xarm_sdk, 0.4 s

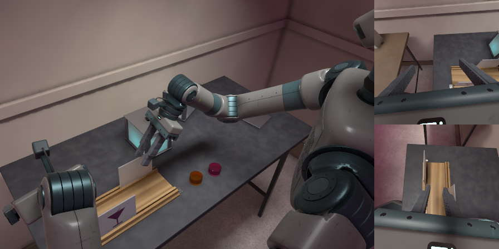R 572 75 227, 27 45 -85, 86 -51 0, 36. L 646 375 345, 69 -24 -69, -29 -96 4, 128. Camera 204 622 908, 30 -72 -63, -90 -44 8
right.set_servo_cartesian([571.6, 74.5, 227.4, 179.7, -31.4, 59.2])
right.set_gripper_position(240)
left.set_servo_cartesian([646.2, 375.2, 345.1, 176.8, -46.5, -14.7])
left.set_gripper_position(850)

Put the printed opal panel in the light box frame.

right.set_servo_cartesian([562.1, 171.4, 181.6, 179.9, -31.0, 67.1])
left.set_servo_cartesian([646.3, 375.1, 345.1, 176.9, -46.5, -14.8])
